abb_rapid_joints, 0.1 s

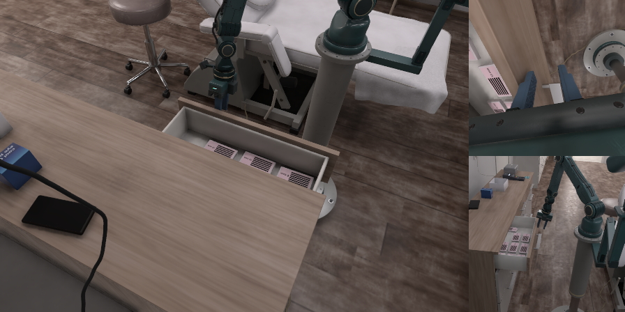R joints 52 51 118 -9 3 39, 294 -299 90, 20 0 -98, -98 0 -20, 35. Camera 997 99 851, -56 -28 -78, -44 90 0
MoveAbsJ [51.6,51.5,118.1,-9.3,3.3,39.4], vmax, fine, tool0;
g_MoveTo 35.4;

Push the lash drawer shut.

MoveAbsJ [50.8,54.8,114.7,-16.6,-3.4,40.2], vmax, fine, tool0;
g_MoveTo 36.0;
